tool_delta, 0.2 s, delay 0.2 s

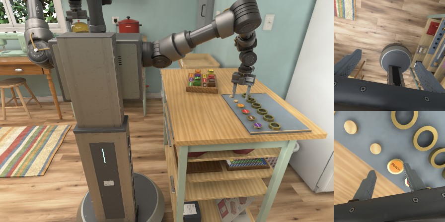R 401 478 1027, 0 100 0, 87 0 -49, 57. L -548 208 1400, 0 100 0, 100 0 6, 110. Base. Camera 1390, 0 49 87, 100 -1 0

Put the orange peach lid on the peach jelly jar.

R486513517500500500500 L500500500 B500500500
